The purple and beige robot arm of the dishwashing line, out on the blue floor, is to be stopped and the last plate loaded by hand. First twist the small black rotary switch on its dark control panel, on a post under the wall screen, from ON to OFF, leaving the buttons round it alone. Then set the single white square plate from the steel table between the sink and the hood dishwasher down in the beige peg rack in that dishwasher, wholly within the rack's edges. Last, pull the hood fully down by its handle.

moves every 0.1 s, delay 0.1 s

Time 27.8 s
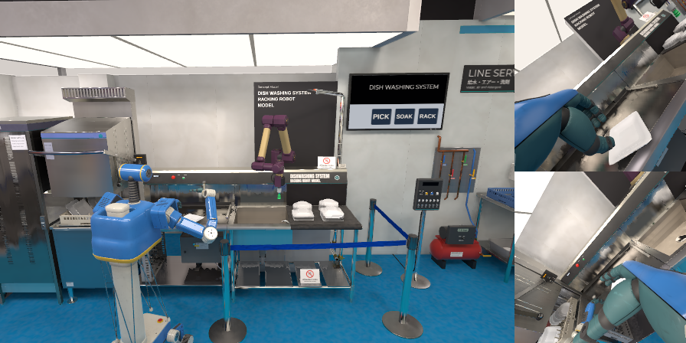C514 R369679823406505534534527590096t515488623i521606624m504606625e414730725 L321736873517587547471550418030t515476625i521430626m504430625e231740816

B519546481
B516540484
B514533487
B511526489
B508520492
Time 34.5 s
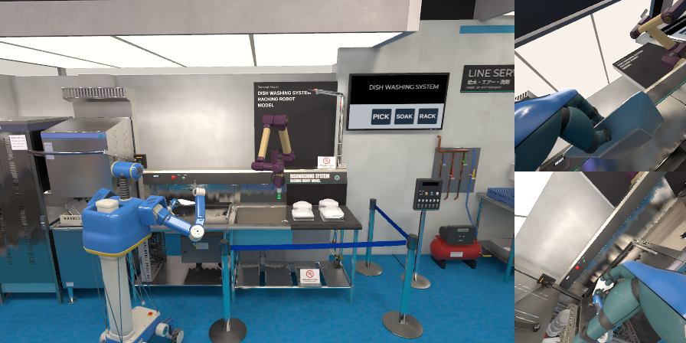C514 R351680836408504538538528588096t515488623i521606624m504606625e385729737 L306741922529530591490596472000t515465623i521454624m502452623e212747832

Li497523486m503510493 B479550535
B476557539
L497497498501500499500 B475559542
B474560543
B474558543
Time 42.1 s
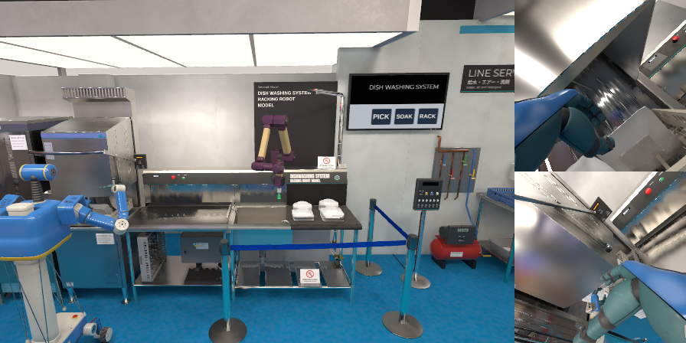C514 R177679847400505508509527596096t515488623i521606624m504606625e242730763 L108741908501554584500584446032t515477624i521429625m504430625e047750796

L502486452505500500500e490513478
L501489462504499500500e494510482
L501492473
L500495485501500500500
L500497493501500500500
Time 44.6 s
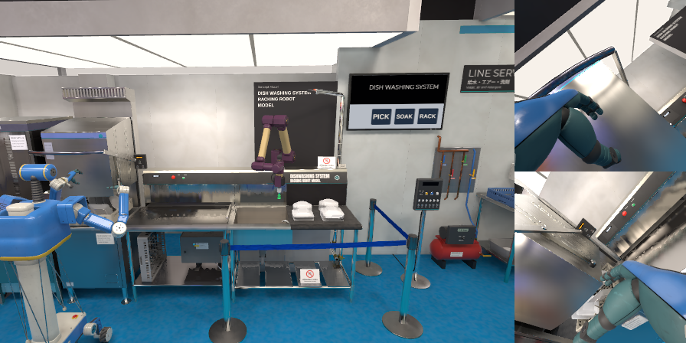C514 R195679844404505526526528592096t515488623i521606624m504606625e244731752 L127655846512549586493587451070t515496624i521411626m504411625e071717821

L509447482500502500500e529449506
L508446485500502499500
L507445489500502499500e516446501
L506445494500501500500e498439502
L505444499e487436500
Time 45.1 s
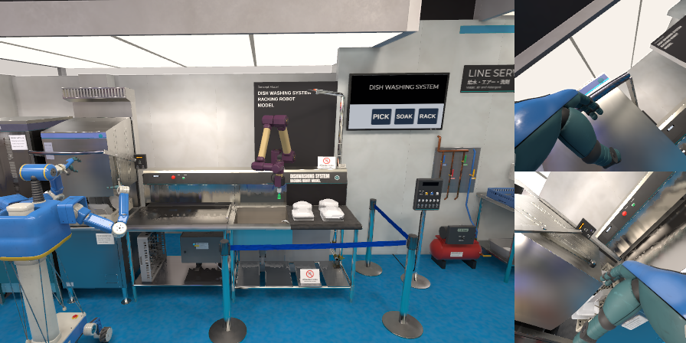C514 R196679844403505526526528592096t515488623i521606624m504606625e244731752 L133628839516550585491586450070t515496624i521411626m504411625e085690825

L504447506e482440496
L505453514500500500500e484453494
L506469525499500500500e494475495
L507484534498501500500e499495499
L507498538497501500500
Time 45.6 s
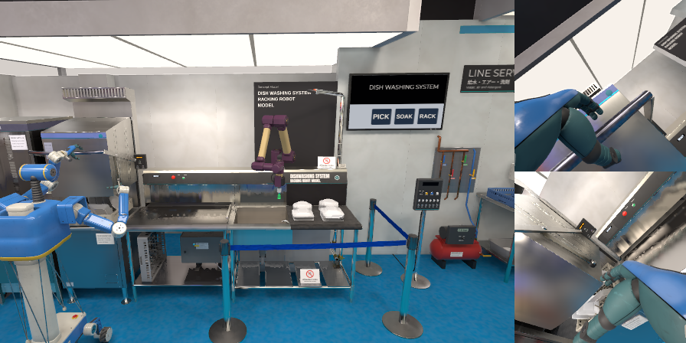C514 R195679844404505526526528592096t515488623i521606624m504606625e244731752 L137605847515552584491585449070t515496624i521411626m504411625e079662823

L505506537496500500500
L504511531494500501500
L503513525493500501500
L502512518494500501500
L501509512495500501500
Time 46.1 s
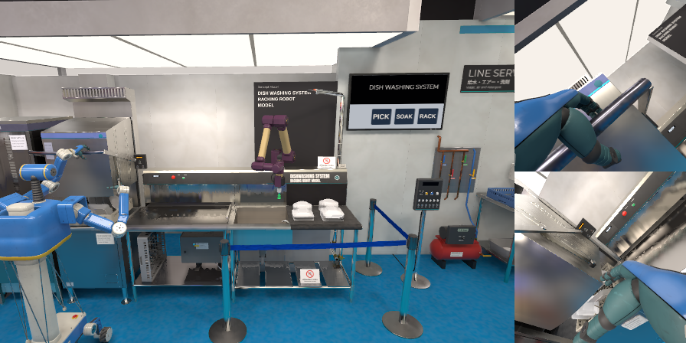C514 R195679845404505526526528592096t515488623i521606624m504606625e244731752 L140610864514561578490579440070t515496624i521411626m504411625e080665823

L500506507
L499502503499500500500
hold
hold
hold
hold
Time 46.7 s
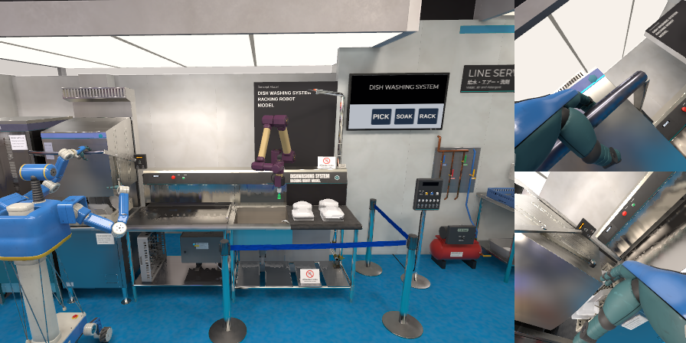C514 R195679844403505526526528592096t515488623i521606624m504606625e244731752 L140613867514564576489577437070t515496624i521411626m504411625e080666823

hold
R498498498 L498499498
R497497498
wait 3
L498507497499500500500t501488501i500509500m500510500
L498515495t501486501i500511500m500512500
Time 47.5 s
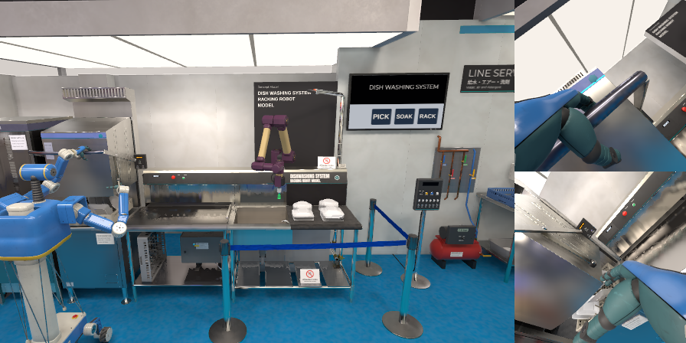C514 R195678844403505526526528592096t515488623i521606624m504606625e244731752 L140613867513564576489577437070t515496624i521411626m504411625e080667823

L499519495499501500500t500487500i500511500m500512500
L499520495499500500500t500490500i500512500m500512500e492509503
L499526495498500501500t500491500i499500500m500512500e486509504
L499530495498500501500t500491500i500498500m500511500e490514504
L499534496497500501500t500492500m500505500e494520504
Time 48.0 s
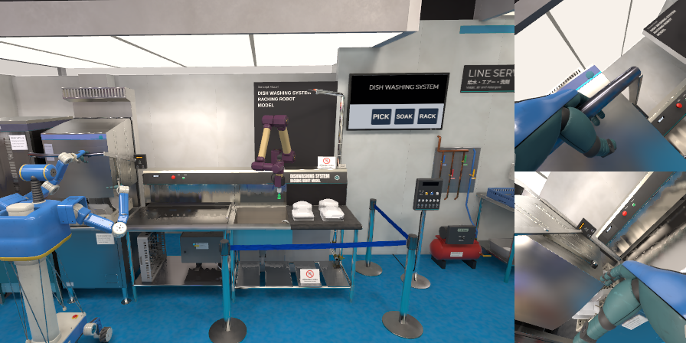C514 R195678844403505526526528592096t515488623i521606624m504606625e244731752 L140622865514565574489576436039t515479625i521422626m504429626e076672825

L500538496497500501500t500496500m500503500
L501545497497500501500t500499499i500503500
L501551498497500501500t501489496i500511499m500505498
L501554499496500501500t502477491i499519498m500508496
L501553499496500502500t503469487i499524496m501511495
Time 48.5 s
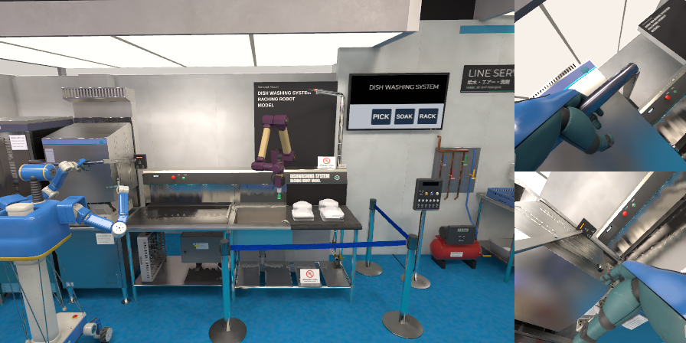C514 R195678844404505526526528593096t515488623i521606624m504606625e244731752 L140642861514568572489573433029t516471624i521417625m504436625e073685827

L501552499497500502500t502478490e490534498
L501552500497500502500t502486494i500514497m500508498e488534497
L501552501497500502500t500497501i500507499m500505500e489537495
L501552502497500502500t497526511i501499503m499489505e493540492
L501552503497500501500i501499504
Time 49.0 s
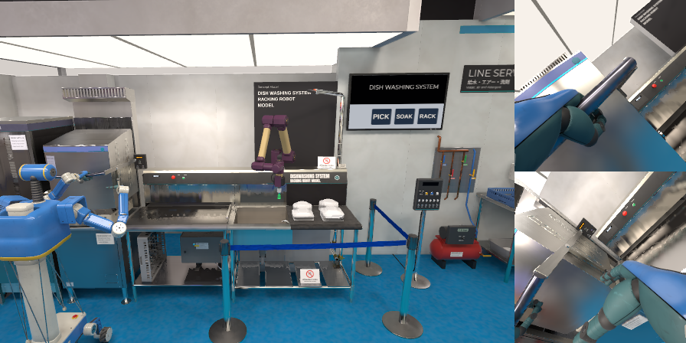C514 R195678844403505526526528592096t515488623i521606624m504606625e244731752 L140668862513572568488569429000t518444614i520437623m504449621e068703826

L501552505497500501500t498524508
L501551506497500502500
L501552507497500502500i500502500
L501553509498500502500e484527488
L501553511498500502500i500503499
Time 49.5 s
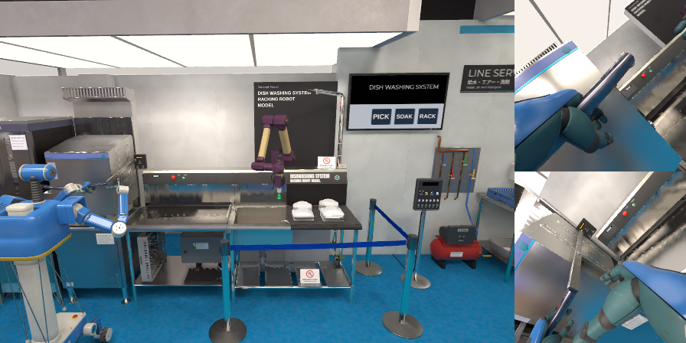C514 R195678844404505526526528592096t515488623i521606624m504606625e244731752 L140693864512576564488565425020t515470624i521434627m504436625e064721820

L501553513497500502500
L501552514497500502500
L501548515497500502500i500502499
L501544515497500502500i500501499e491513491
L501538514e493509493
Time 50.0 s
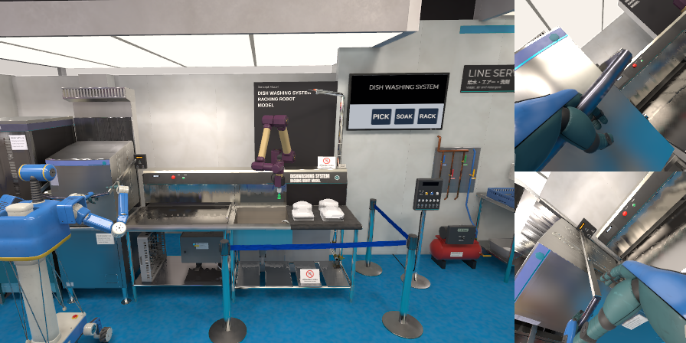C514 R195678844404505526526528593096t515488623i521606624m504606625e244731752 L141718869512579560487561422019t516470624i521436626m504436625e057733813

L501535513498500501500
L500531512498500501500
L500527511498500502500i500499500
L500523510498500502500
L500518508
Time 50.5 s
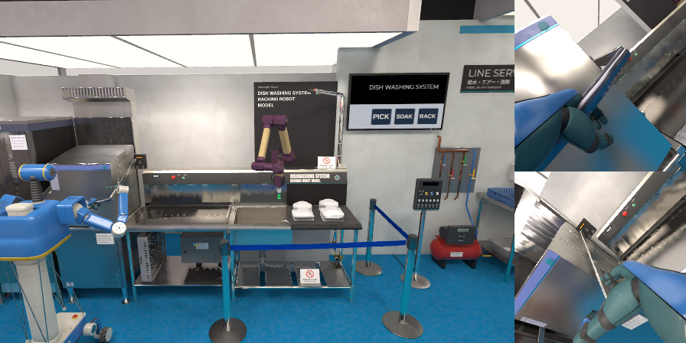C514 R195678844404505526526528593096t515488623i521606624m504606625e244731752 L141733874511581558486559420019t516470624i521437625m504436625e055738810

L500513505
L500508504499499501500i499500500
hold
L500508504
hold
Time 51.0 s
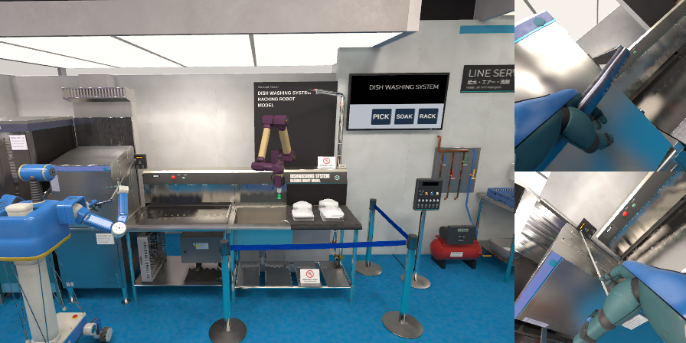C514 R195678843404505526526528593096t515488623i521606624m504606625e244731752 L141736876512581557486558420019t516470624i520436625m504436625e055739809

R500500502
L499507503t500506500i500493501m500494500
L499501498t500518500i500479500m500484500
L498494494t500520500i501474499m500483500
L498488491t500515500i501477498m500486500e499495504
L497484489i500494500
L496485489i500504501
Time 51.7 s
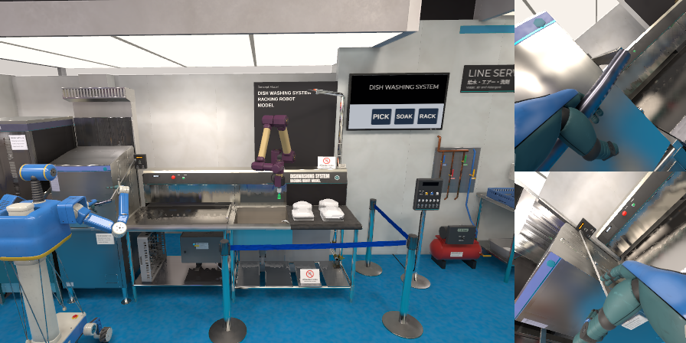C514 R195679845404505526526528592096t515488623i521606624m504606625e244731752 L141734874511582556486557419058t515489625i521411625m504419626e054738810

L496486490i500507501
L496486491
L497485490i500502500
L497482488
L497478485
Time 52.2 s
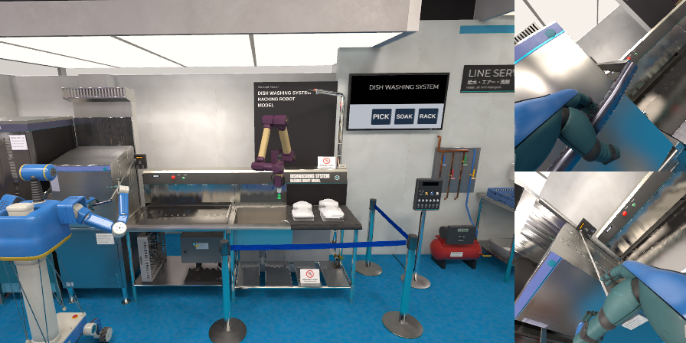C514 R195678844404505526526528592096t515488623i521606624m504606625e244731752 L140727869510582557486558419060t515491625i521415626m504416625e055736811

L497476482
L497476480e506491506
L499477475e509491507
L501480471e512493506
L502483473
